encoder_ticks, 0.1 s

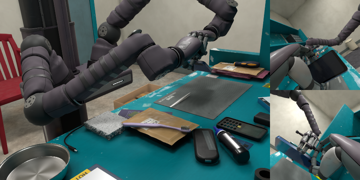R joints 39 100 106 96 -55 53 -47, 616 91 890, -1 78 -63, -2 63 78, 0, tips 18 36 122, 19 48 123, 7 38 67, -9 36 58, -23 35 53. L joints 13 33 4 86 55 81 -119, 566 123 874, 2 -64 -77, -1 77 -64, 71, tips 14 2 140, 24 -83 141, 7 -84 141, -9 -37 58, -24 -36 52. Torso joints 361. Camera 1054 -662 1136, -65 67 -37, 73 68 -7
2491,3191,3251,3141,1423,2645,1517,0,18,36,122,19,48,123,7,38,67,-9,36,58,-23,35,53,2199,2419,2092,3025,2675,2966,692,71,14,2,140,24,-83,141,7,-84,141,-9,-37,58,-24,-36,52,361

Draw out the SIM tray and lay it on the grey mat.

2494,3187,3255,3141,1427,2649,1519,0,18,44,118,19,40,117,7,38,67,-9,36,59,-23,35,53,2199,2418,2090,3026,2675,2964,694,56,18,-18,140,22,-72,140,6,-72,138,-9,-37,58,-24,-36,51,361
